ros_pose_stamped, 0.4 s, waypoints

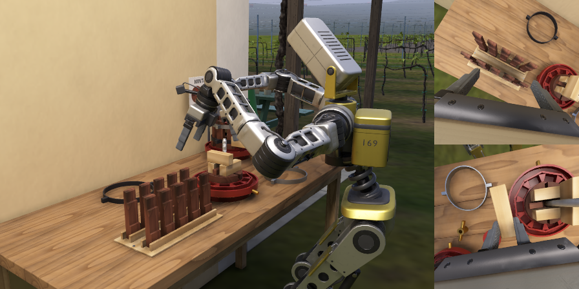R 434 -79 189, -25 4 -97, 19 98 0, 29. L 429 379 285, 44 0 -90, 0 -100 0, 110. Base. Camera -100 1476 598, 36 -90 -26, -93 -37 -1
right_pose: {position: {x: 0.4335, y: -0.0789, z: 0.1889}, orientation: {x: -0.094, y: -0.987, z: -0.010, w: 0.130}}
right_gripper: {position: 0.0290}
left_pose: {position: {x: 0.4286, y: 0.3794, z: 0.2851}, orientation: {x: 0.974, y: 0.002, z: 0.227, w: 0.000}}
left_gripper: {position: 0.1100}
base: {forward: 0.0000, left: 0.0000, turn_left: 0.000}

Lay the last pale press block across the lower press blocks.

right_pose: {position: {x: 0.4561, y: 0.0006, z: 0.1894}, orientation: {x: -0.129, y: -0.983, z: -0.020, w: 0.128}}
right_gripper: {position: 0.0192}
left_pose: {position: {x: 0.4285, y: 0.3795, z: 0.2850}, orientation: {x: 0.974, y: 0.001, z: 0.227, w: 0.001}}
